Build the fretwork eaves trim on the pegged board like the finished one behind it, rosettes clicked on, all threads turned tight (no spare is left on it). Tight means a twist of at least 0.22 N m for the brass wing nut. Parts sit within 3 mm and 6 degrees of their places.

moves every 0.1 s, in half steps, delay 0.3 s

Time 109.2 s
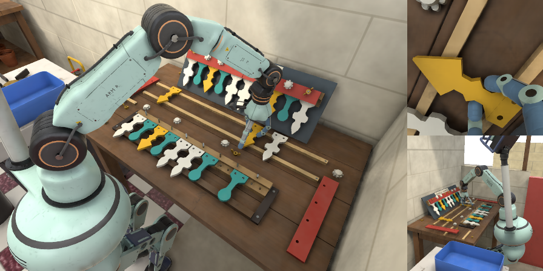C546 R542664409496600494560508580075t500405640i517510648m482510648e475558386

Ri485497496m514497497
Ri481497492m518498493
Ri479499491m522498491
Ri478501491m522500491
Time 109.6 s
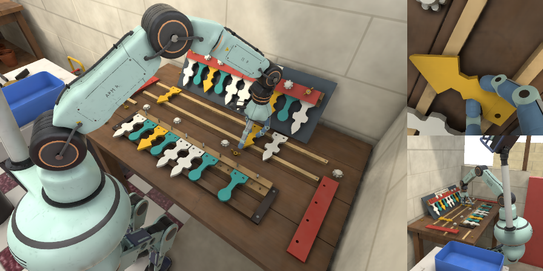C546 R542664409496600494560507580070t500405640i515506649m484506649e475558386

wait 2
R502486501
R500468500i493500496m508500496
R498446496i493500496m509500495
R492434487i491500495
R474452467i487499494
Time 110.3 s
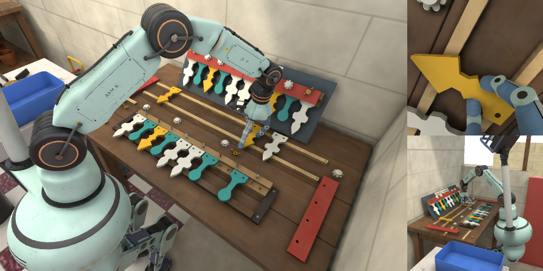C546 R542663409496600494560508580070t500405640i515507650m485507650e475558386

R459476444i484498493
R447490429502500501500i486498494
R440496419
R437500416
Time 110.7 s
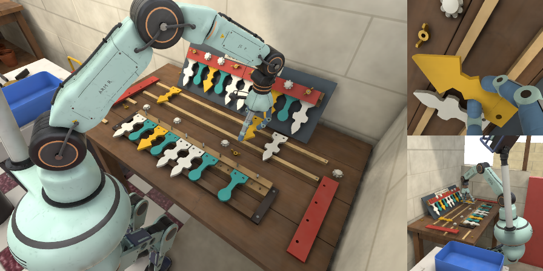C546 R540651406496600494560507580071t500405640i515508648m484508649e470550383

R437500419
R438498417
R438498417
R438500417
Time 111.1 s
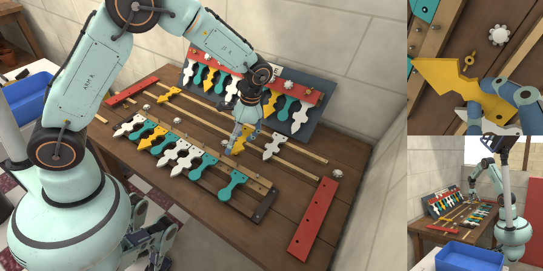C546 R527650389496600495560506580071t500405640i514508647m483509649e461538376

R439502420
R453518438
R470534459
R485540480
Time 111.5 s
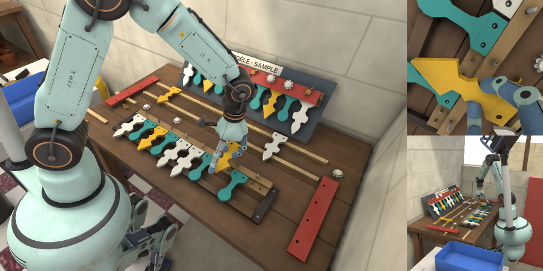C546 R513650370496600495560506580071t500405640i514508647m483509649e452530369

R495534494
R500520500
R502506501
hold
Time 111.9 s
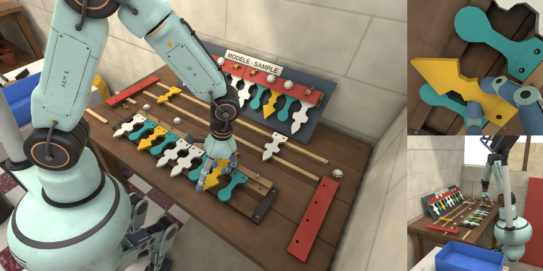C546 R505656360496600495560507580071t500405640i514507647m483509649e451529366

hold
R499502502497502498500
R498506503493506495500
R497510505492508494500
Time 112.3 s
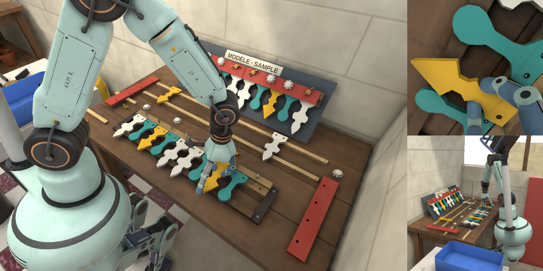C546 R505659360496600494560507580071t500405640i514507647m483509649e453530367

R498512503492506494500
R499516502
R500516500498502499500
hold
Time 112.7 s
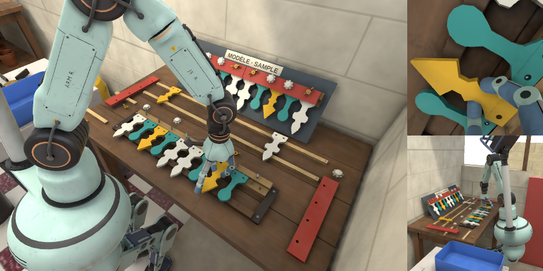C546 R505661361499599490563509577071t500405640i514507647m483509649e453531368

hold
hold
hold
hold
hold
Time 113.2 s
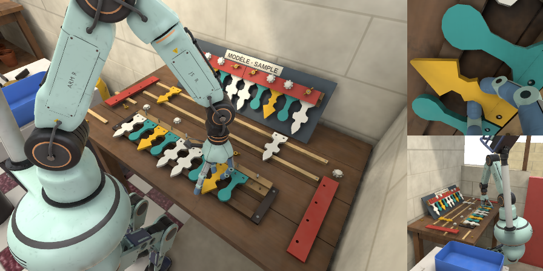C546 R505663361499599488565509576071t500405640i514507647m483509649e454532369

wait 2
Ri508505499m492505500
Rm490506500
Ri508504499m490505500
Ri510505500m495503499
Ri505503501m500500499
Rm502500499
Rm502500499
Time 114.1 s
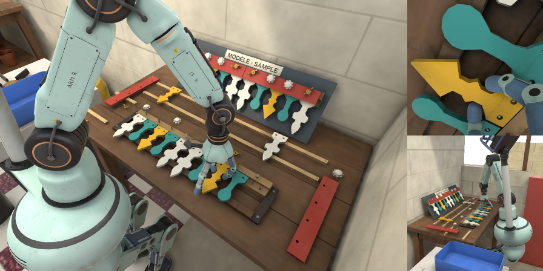C546 R505663361499599488565509576082t500405640i520512646m474514649e454532369

Ri499500500
R503502500
hold
R500500500
hold
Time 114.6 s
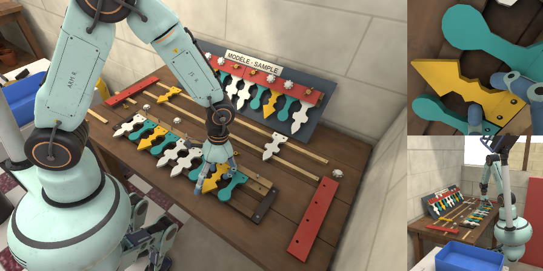C546 R505663361499599488564509576086t500405640i525514647m475514647e454532369

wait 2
R500484500
R502464501
R505444503
R514436508
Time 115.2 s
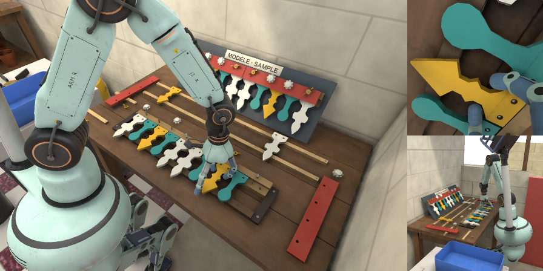C546 R505663361499599488564509576085t500405640i524514647m475514647e454532369

R540454526500498503500
R569480544500496503500
R593496558503496502500
R606500568503496502500
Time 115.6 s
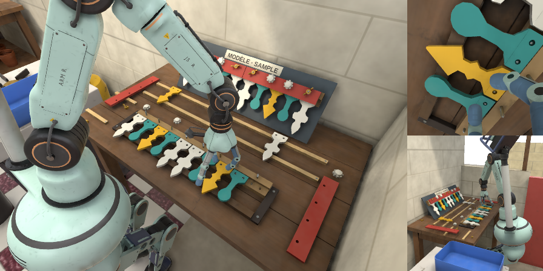C546 R508651363500599488564509576085t500405640i524514647m475514647e447528368

R608504569503496502500
R609504572503496502500
R612502574503496502500
R608504569504496501500
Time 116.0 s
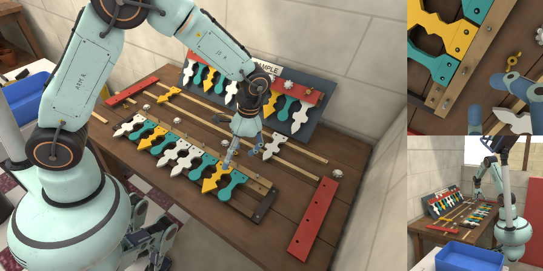C546 R528649376497599490562510578085t500405640i524514647m475514647e459535372

R592512557504496501500
R574520547
R546530528503498500500
R519532511
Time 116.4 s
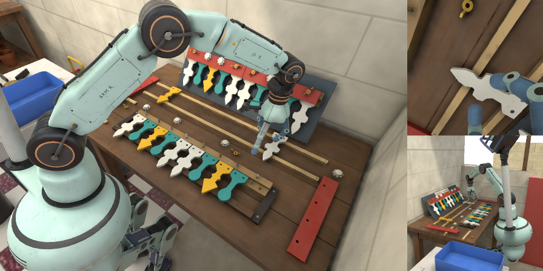C546 R552650391495600492559510580085t500405640i524514647m475514647e475553377

R505520503
hold
hold
hold
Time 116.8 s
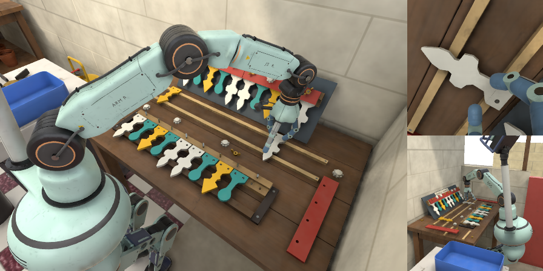C546 R560655396494600493558509581085t500405640i524514647m475514647e484568379

R500518497501500498500
R499534494
R500538497
R500534500
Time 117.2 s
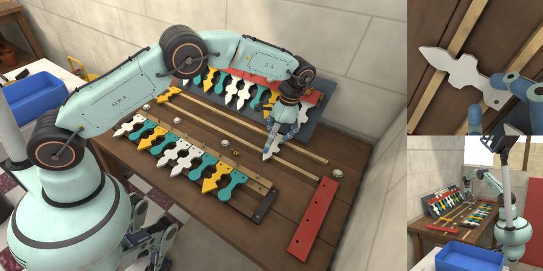C546 R560656396495600493558509581085t500405640i524514647m475514647e484568379

R500522500
hold
R500500500501500498500
hold
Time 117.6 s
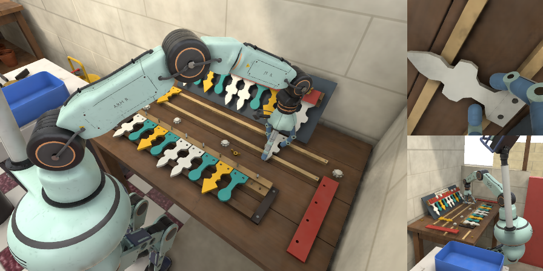C546 R560664396495600493558508581085t500405640i524514647m475514647e485570379

hold
Ri492495500m508495500
Ri492495501m508495501
Ri492495501m509495501
Ri491495499m510495499
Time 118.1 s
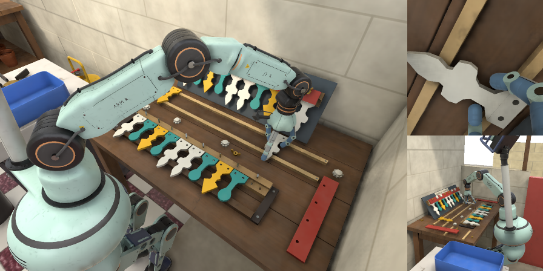C546 R560664396496600494558507581085t500405640i524514647m475514647e485570379

Ri491495498m510495498
Ri488494497m513494496
Ri486496496m513495496
hold
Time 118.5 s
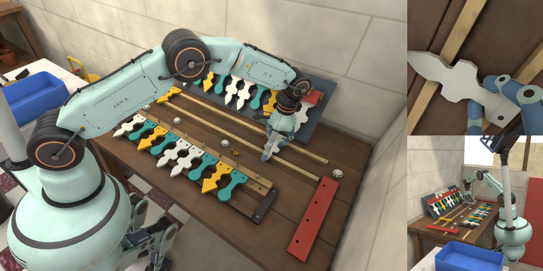C546 R560664396496600494558507581073t500405640i517509648m483509649e485570379

Ri487499496m513498496
hold
hold
R500484500
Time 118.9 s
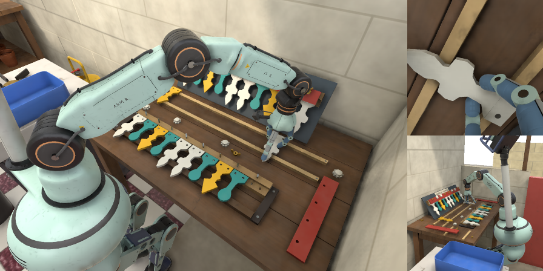C546 R560664396496600494558507581070t500405640i516505649m484505649e485570379

R498466499
R497440493
R492424484
R478436462500502500500
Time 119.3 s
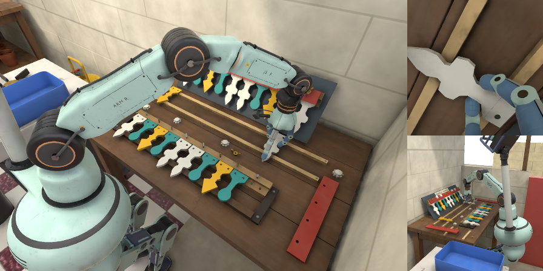C546 R560662396496600494558507581070t500405640i516506649m484505650e485569379

R463460437
R454480419
R450492411
R447498409
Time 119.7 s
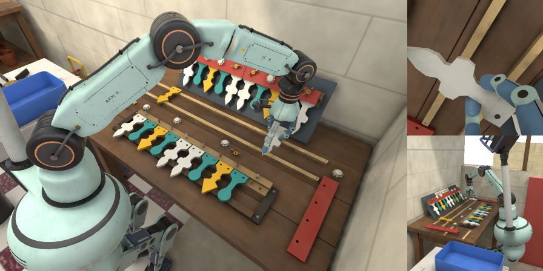C546 R557648390496600494559507580070t500405640i516506649m484505650e480560377

R446500410499502502500
R447500409
R448500410
R448502410500502500500
